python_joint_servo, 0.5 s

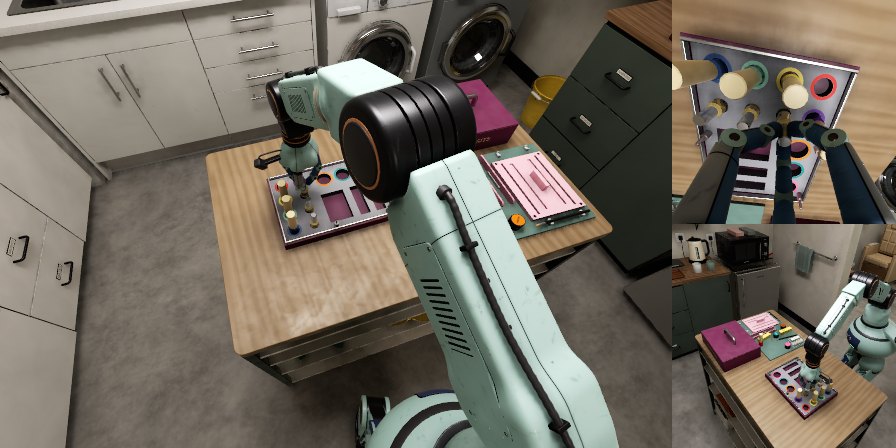R joints -34 54 65 -3 57 31, 525 364 75, 1 1 -100, 100 9 1, 9, tips 0 -11 146, 11 6 146, -12 6 146. Torso joints 314. Base. Head 7 59. Camera 35 218 701, 52 6 -85, 12 -99 0
arm.servo_j([-0.598, 0.934, 1.141, -0.053, 0.991, 0.539])
arm.gripper.move(0.009)
arm.move_thumb(0.000, -0.011, 0.146)
arm.move_index(0.011, 0.006, 0.146)
arm.move_middle(-0.012, 0.006, 0.146)
torso.move(0.314)
base.move(0.000, 0.000, 0.000)
head.move(0.124, 1.024)

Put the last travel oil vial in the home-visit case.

arm.servo_j([-0.595, 0.961, 1.134, -0.054, 0.976, 0.537])
arm.gripper.move(0.000)
arm.move_thumb(0.000, 0.001, 0.140)
arm.move_index(-0.005, -0.002, 0.138)
arm.move_middle(0.003, -0.002, 0.137)
